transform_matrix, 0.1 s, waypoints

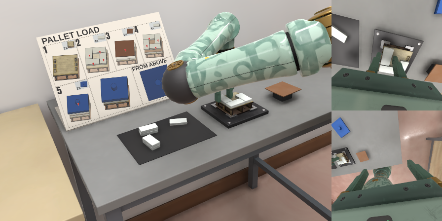R 425 -181 345, 0 0 -100, 0 -100 0, 110. L 443 232 57, 0 0 -100, -2 -100 0, 33. Camera -325 794 539, 79 -37 -48, -47 -88 -9
right matrix: 1.000 0.000 -0.001 0.425 0.000 -1.000 0.000 -0.181 -0.001 0.000 -1.000 0.345; gripper: 0.110
left matrix: 1.000 -0.020 0.003 0.443 -0.020 -1.000 -0.002 0.232 0.003 0.002 -1.000 0.057; gripper: 0.033

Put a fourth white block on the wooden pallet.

left matrix: 1.000 -0.012 0.002 0.446 -0.012 -1.000 -0.004 0.236 0.002 0.004 -1.000 0.077
